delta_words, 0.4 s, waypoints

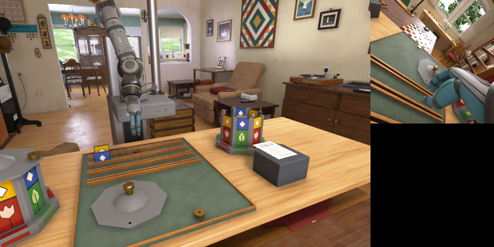R -164 248 680, 0 100 -2, 14 -1 -99, 18, tips 13 24 104, 18 55 106, 4 55 105. Base. Camera 381, -1 32 95, 100 2 0

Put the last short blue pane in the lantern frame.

R left 125 down 42 away 7 tipaway 1 ccw 14 open 1t500499500i499500500m500500500
